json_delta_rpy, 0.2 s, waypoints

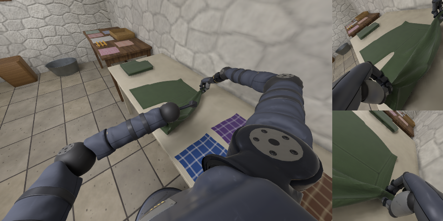R 509 -672 871, 1 0 -100, 100 -6 1, 0, tips 18 44 121, 20 61 126, 5 57 125, -13 53 122, -28 55 110. L 408 -279 919, -3 -16 -99, -96 28 -2, 0, tips 16 -48 121, 17 -59 126, 4 -52 124, -13 -49 122, -27 -51 109. Base. Head -35 48. Camera 115 -46 1403, 55 -38 -74, -57 -82 0

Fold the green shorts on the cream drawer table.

{"right": {"position": {"x": 6.4, "y": 0.1, "z": 4.6}, "rotation": {"roll": 0.0, "pitch": 0.3, "yaw": 0.7}, "thumb": {"thumb_x": 1.4, "thumb_y": 24.0, "thumb_z": -13.0}, "index": {"index_x": -0.4, "index_y": -19.8, "index_z": -8.1}, "middle": {"middle_x": -0.2, "middle_y": -8.9, "middle_z": -4.1}, "ring": {"ring_x": 0.0, "ring_y": -0.1, "ring_z": 0.0}, "little": {"little_x": 0.1, "little_y": 0.0, "little_z": 0.0}}, "left": {"position": {"x": 13.9, "y": -1.5, "z": 12.8}, "rotation": {"roll": -0.1, "pitch": 0.7, "yaw": 1.5}, "thumb": {"thumb_x": 3.2, "thumb_y": -24.1, "thumb_z": -13.5}, "index": {"index_x": 2.8, "index_y": 22.6, "index_z": -9.2}, "middle": {"middle_x": 0.2, "middle_y": 6.9, "middle_z": -3.9}, "ring": {"ring_x": 0.0, "ring_y": -0.4, "ring_z": 0.0}, "little": {"little_x": 0.1, "little_y": -0.5, "little_z": 0.0}}, "head": {"pan": 0.1, "tilt": 0.0}}
